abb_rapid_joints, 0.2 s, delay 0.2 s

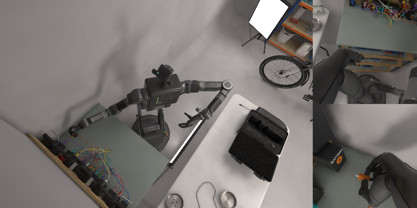R joints -13 31 71 85 3 -76 86, 96 -813 64, 46 -30 -83, -73 -66 -17, 0, tips 17 37 106, 18 59 107, 7 45 63, -10 43 56, -22 42 51. L joints -54 108 47 133 132 -45 16, 235 134 258, -63 -41 -66, -71 65 27, 96, tips 15 12 123, 21 -106 124, 4 -106 125, -13 -107 122, -28 -104 102. Torso joints 395. Base. Camera 755 -456 1720, -43 24 -87, 28 95 13
T_ROB_R: MoveAbsJ [-12.7,31.4,71.2,85.5,3.0,-75.9,85.8], vmax, fine, tool0;
T_ROB_R: g_MoveTo 0.0;
T_ROB_R: Set_thumb [17.5,37.2,105.7];
T_ROB_R: Set_index [18.4,58.6,106.8];
T_ROB_R: Set_middle [6.7,45.1,63.0];
T_ROB_R: Set_ring [-10.0,43.3,55.6];
T_ROB_R: Set_little [-22.0,41.8,50.9];
T_ROB_L: MoveAbsJ [-54.1,108.4,47.1,133.3,132.1,-44.6,15.7], vmax, fine, tool0;
T_ROB_L: g_MoveTo 96.0;
T_ROB_L: Set_thumb [15.0,12.0,123.1];
T_ROB_L: Set_index [21.1,-105.7,124.2];
T_ROB_L: Set_middle [4.0,-106.2,125.3];
T_ROB_L: Set_ring [-12.5,-106.9,121.5];
T_ROB_L: Set_little [-28.1,-104.4,102.2];
Set_torso [394.8];
Set_base [0.0,0.0,0.0];

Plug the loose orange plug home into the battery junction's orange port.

T_ROB_R: MoveAbsJ [-5.2,40.8,67.9,63.9,-2.8,-67.3,91.3], vmax, fine, tool0;
T_ROB_R: Set_thumb [22.3,65.9,82.6];
T_ROB_R: Set_index [25.7,30.2,84.9];
T_ROB_R: Set_middle [6.7,44.4,62.6];
T_ROB_R: Set_ring [-10.3,42.7,55.8];
T_ROB_R: Set_little [-21.2,40.9,51.6];
